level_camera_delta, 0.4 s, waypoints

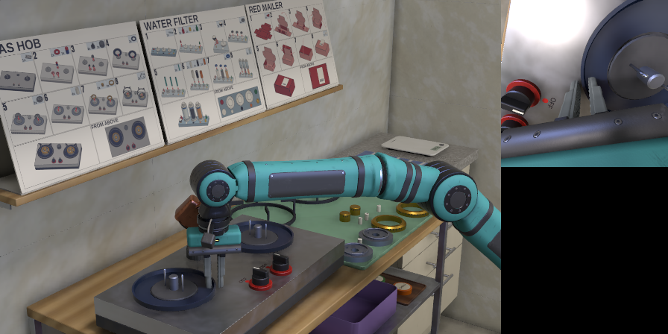R -80 733 1429, 0 100 0, -99 0 -15, 15. Camera 831, 0 31 95, 100 0 0

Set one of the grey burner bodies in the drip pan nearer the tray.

R504488503500500500505
